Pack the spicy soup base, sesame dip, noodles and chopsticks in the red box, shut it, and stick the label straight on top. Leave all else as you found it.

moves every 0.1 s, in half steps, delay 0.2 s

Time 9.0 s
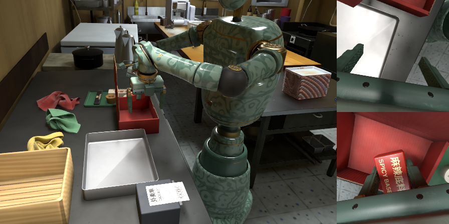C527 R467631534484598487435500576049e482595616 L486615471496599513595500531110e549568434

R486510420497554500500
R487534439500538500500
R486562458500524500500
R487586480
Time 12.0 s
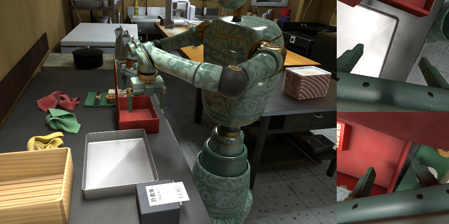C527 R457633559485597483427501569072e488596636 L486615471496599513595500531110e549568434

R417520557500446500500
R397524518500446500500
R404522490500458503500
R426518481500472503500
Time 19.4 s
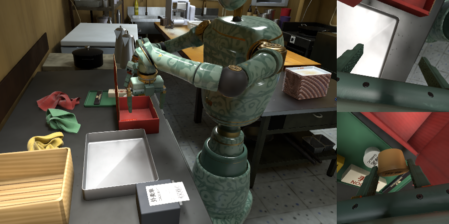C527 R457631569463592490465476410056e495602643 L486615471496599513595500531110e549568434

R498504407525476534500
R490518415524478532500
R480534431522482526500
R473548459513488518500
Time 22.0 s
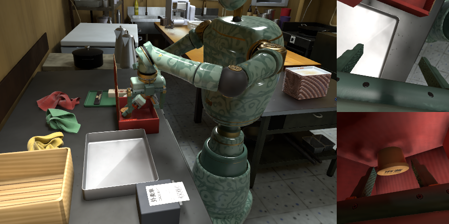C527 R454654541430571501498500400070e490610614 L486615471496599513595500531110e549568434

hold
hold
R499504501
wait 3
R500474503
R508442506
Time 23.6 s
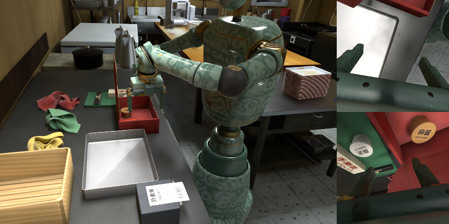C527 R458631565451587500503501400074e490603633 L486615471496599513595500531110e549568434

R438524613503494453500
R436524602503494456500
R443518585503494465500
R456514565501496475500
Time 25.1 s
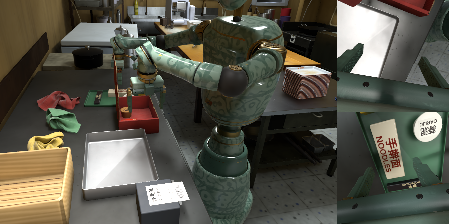C527 R441637602500600500511500401077e493593649 L486615471496599513595500531110e549568434

R504572507
R500574503
R499566501e512530495
R497550503501500501476
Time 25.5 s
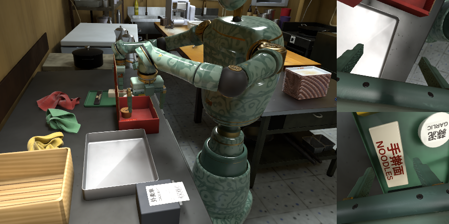C527 R442647603500600500511500401077e496596649 L486615471496599513595500531110e549568434

hold
R496506501500500500500
R496504501
hold
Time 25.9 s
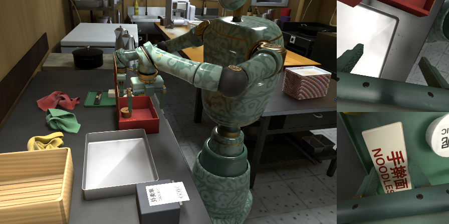C527 R442656603500600500511500401056e497601648 L486615471496599513595500531110e549568434

R496504501500500500496
hold
R496500501
R494476503
R496448501
R499418496
R500406489500502500500
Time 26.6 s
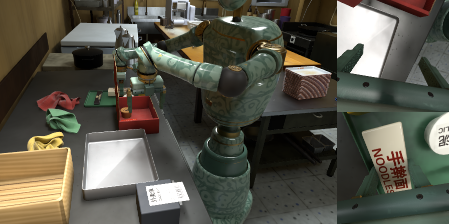C527 R442652603500600500511501401056e497600648 L486615471496599513595500531110e549568434

R508420473499514499500
R520446454500530497500
R528470433501542499500
R535488419500550500500
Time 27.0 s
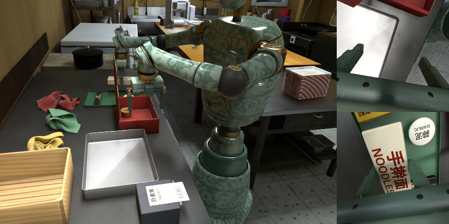C527 R444633598500600500503500400056e494592650 L486615471496599513595500531110e549568434

R541498411499554499500
R542502410499554499500
R544502408499554499500
R542502410500554500500
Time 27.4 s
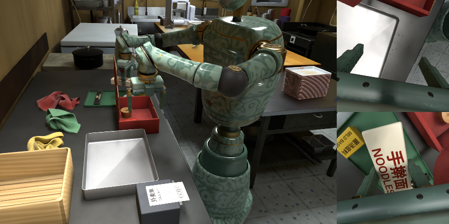C527 R453630580500600501466501406056e489589643 L486615471496599513595500531110e549568434

R542502407500556500500
R542502410497556500500e472490420
R544502408497556500500
R542502410499554499500
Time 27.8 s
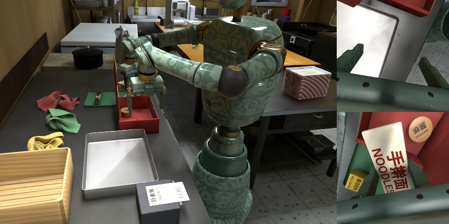C527 R463630560500600501431501428056e482587631 L486615471496599513595500531110e549568434

R541504411500554500500
R539510415500552500500
R530536435497540500500
R517564460497524500500
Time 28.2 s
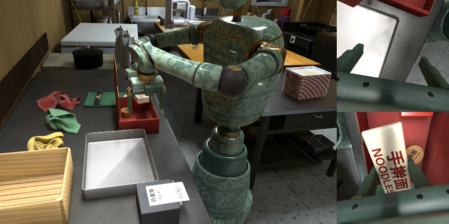C527 R473631540500600501407500462056e478584615 L486615471496599513595500531110e549568434

R508586482e517554465
R499594496499504499500e521562478
R499580501
R497560503
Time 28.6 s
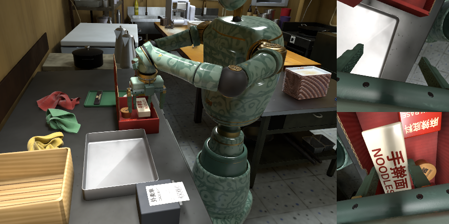C527 R477645532500600500403500477056e480591605 L486615471496599513595500531110e549568434

R497536503
R497520503500498500510
R496512501500500500509
hold
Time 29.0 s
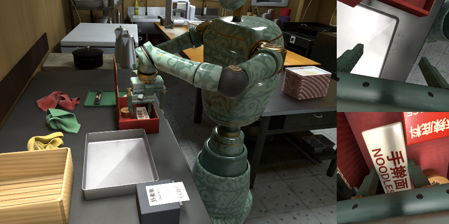C527 R477656532500600500403500478056e483599605 L486615471496599513595500531110e549568434

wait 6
R499502501
hold
R499504501
hold
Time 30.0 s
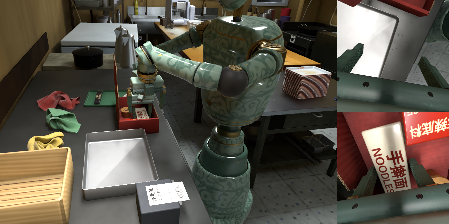C527 R477656532500600500402500478065e483600605 L486615471496599513595500531110e549568434

hold
R496476501
R497446503
R496416504
R491404514500500500497
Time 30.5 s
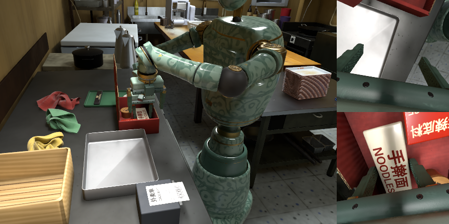C527 R477654532500600500402500478065e482598605 L486615471496599513595500531110e549568434

R475428550
R459460586500502503497
R450486605500504503500
R447500611500504503497e515496584
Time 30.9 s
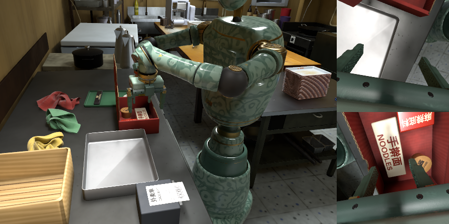C527 R475635537499600500402499478062e478586610 L486615471496599513595500531110e549568434

R446508612500504503500
R446508612500504503496
R442508608500504503500
R435508601500504503500
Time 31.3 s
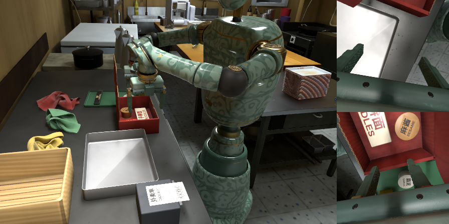C527 R465633560496600499402496481056e482585632 L486615471496599513595500531110e549568434

R416510586500506503500
R398516564500506503500
R385518532501504504500
R378520509500504506500
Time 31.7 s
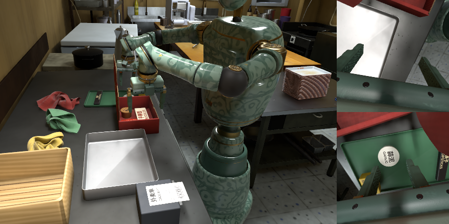C527 R450634582494600499401494484052e489584646 L486615471495599513595500531110e549568433

R376520495500504506500
R380518491500504506500
R397514488
R421512491500502506500
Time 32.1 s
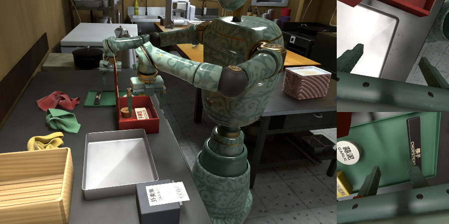C527 R426637587492600498401491487052e484587634 L486615471496599513595500531110e549568433

R452508495
R478504496
hold
R492504497501500501500
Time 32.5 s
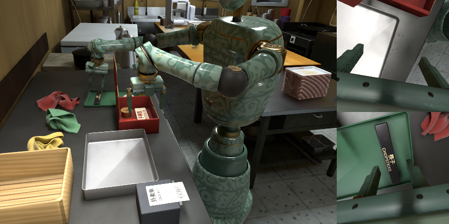C527 R410639586490599498401489489052e479586618 L486615471496599513595500531110e549568434

R493510498
R499530501
R503552506
R500570506501500499500
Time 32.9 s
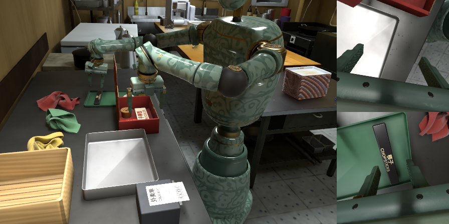C527 R410640586488599499401488489052e479586618 L486615471496599513595500531110e549568434

R496576504
R492564500
R492550500499500501475
hold
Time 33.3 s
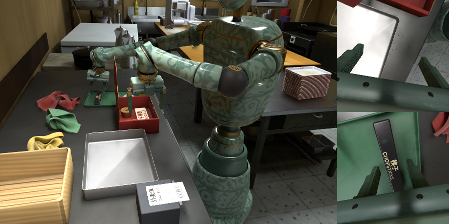C527 R411652587489599499401489489052e480591617 L486615471496599513595500531110e549568434

R491506502
hold
R492504500
R492504500501500499495
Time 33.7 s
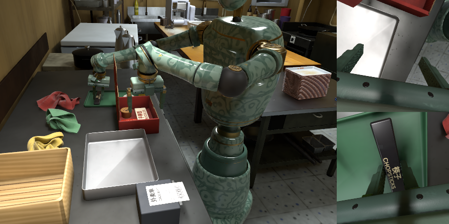C527 R411658587488599499401488489031e481593615 L486615471496599513595500531110e549568434

hold
hold
hold
R493476501
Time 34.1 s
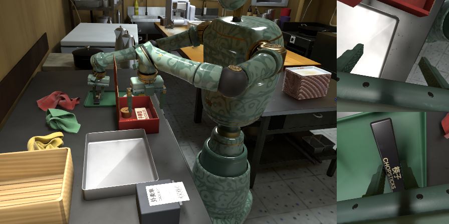C527 R411657587489599500401489489031e481593615 L486615471496599513595500531110e549568434

R497442503
R507412507
R521398511
R557420521500498497500e516464591
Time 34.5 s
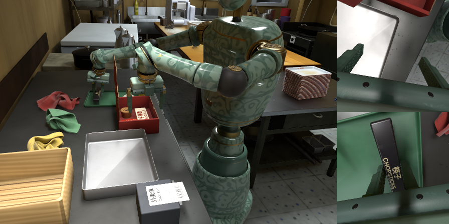C527 R411651587488599500401488489031e480591618 L486615471496599513595500531110e549568434

R595454530499496496500
R617484533499494493500
R623502525499494490500
R621508492499496490500
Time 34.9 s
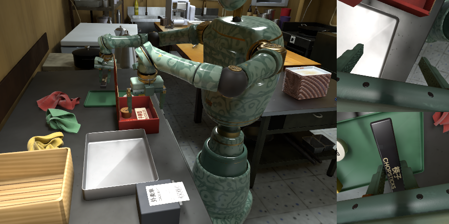C527 R424633590488599499402488488031e484585637 L486615471496599513595500531110e549568434

R612508457500496492500
R588506422500496492500
R564504395500496492500
R553504381500494494500
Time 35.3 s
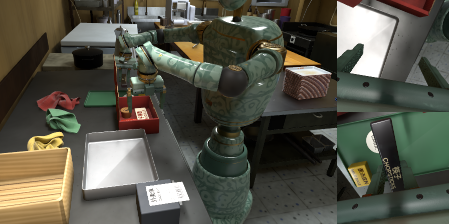C527 R451632588492600499402492484031e492583651 L486615471496599513595500531110e549568434

R546504382500494494500
R546504382
R546504379499496496500
R545506380499496496500
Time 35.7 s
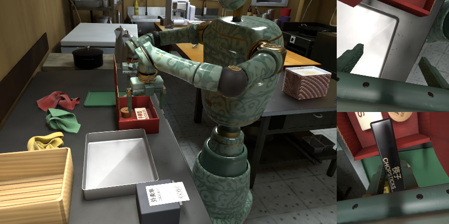C527 R464632564496600500402496480031e483585635 L486615471496599513595500531110e549568434

R543514387500496497500e487506376
R532550419
R516582455499498499500
R504584483
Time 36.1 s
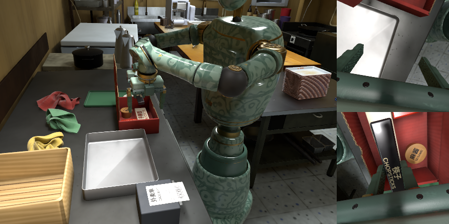C527 R474634538499600500403499478031e478586611 L486615471496599513595500531110e549568434

R497564497
R496542501
R496522501499500501512
hold
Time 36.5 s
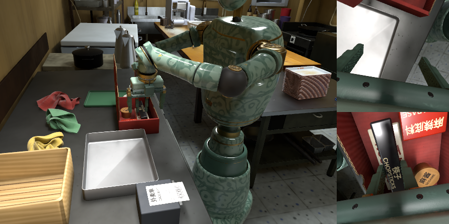C527 R476649532500600500403500477031e481596605 L486615471496599513595500531110e549568434

R497506503
hold
hold
hold
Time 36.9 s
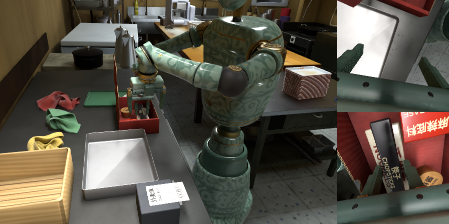C527 R476651532499600500403499477043e482597605 L486615471496599513595500531110e549568434

R496476501 L471494504521502505471
R494444503 L447486508542504510460
R491418514497500497500 L439484507550506514460
R485404530493500495497 L436484507552506515460
R471410560486500494500 L432484508553506516463
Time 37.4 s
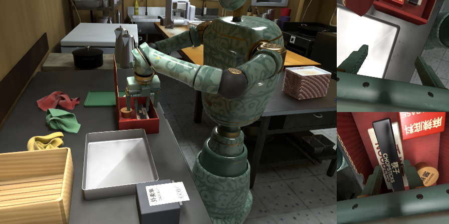C527 R476645532499600499403499477043e480593605 L481613472492596528596499529078e549571434

R460428583480500493500e503472589 L432486508553506516500
R455440593476500492500 L436492507548504513500
R453440594476500492497 L442496505543502512500
R453442594476502492500 L464500503527502508500
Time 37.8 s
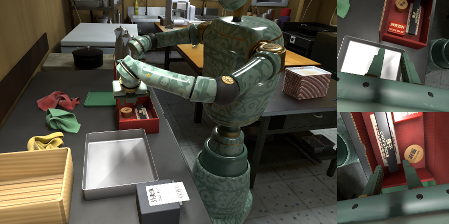C527 R471625543502599489403499477040e479584621 L468609473485577563597499524032e544578439

R453442594476502492500 L484502501
R455442596476500492500
R453442594475500493496
R445446588473500492500
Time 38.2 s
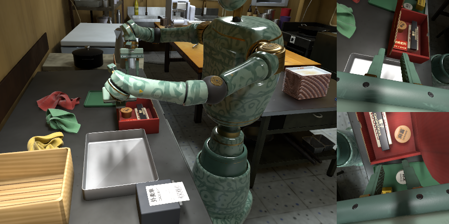C527 R462611564507595471402500478037e486580644 L461608474483561577598500522032e538580446

R436456572471500492500
R426496517471500492500
R422538463473500492500
R433552442479500495500
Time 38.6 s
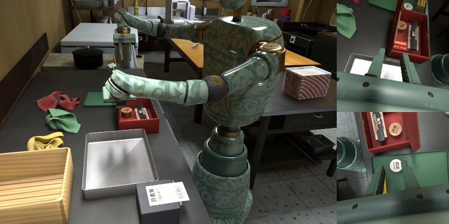C527 R451598583511587451403500478033e493576655 L461608474483561577598500522032e538580446

R453542451487502498500
R476524473494502500500
hold
hold
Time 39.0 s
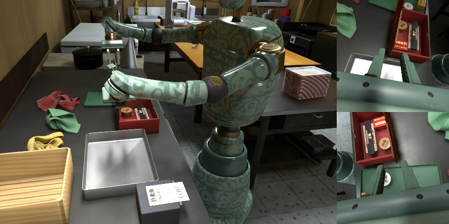C527 R438606574515577438403501477033e487583645 L460608474483561577598500522032e538580446

hold
hold
hold
R493504501
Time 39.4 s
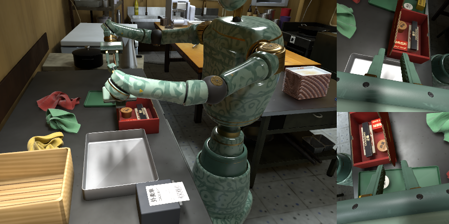C527 R437607573515577437402500478033e487584644 L461608474483561577598500522032e538580446

hold
hold
hold
R501514486 L494516514
R506526471 L490528528
